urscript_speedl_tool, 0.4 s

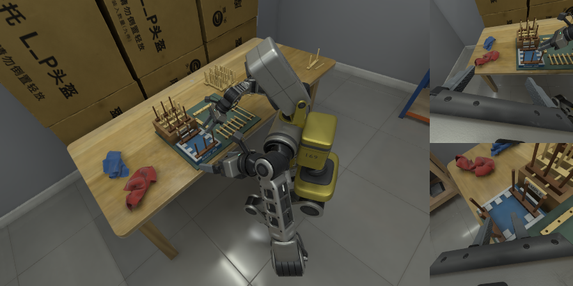R -147 757 794, -68 70 -21, -29 0 96, 40. L -68 565 433, -70 50 52, 71 36 61, 110. Base. Camera 912, -10 74 67, 99 13 0

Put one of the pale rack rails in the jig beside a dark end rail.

speedl(in_tool([-0.024, 0.094, -0.017, -0.47, -0.05, 0.49]), a=5) # right
rq_move(161) # right
speedl(in_tool([0.000, 0.000, 0.000, 0.00, 0.00, 0.00]), a=5) # left
rq_move(0) # left
set_base([0.000, 0.000, 0.000])
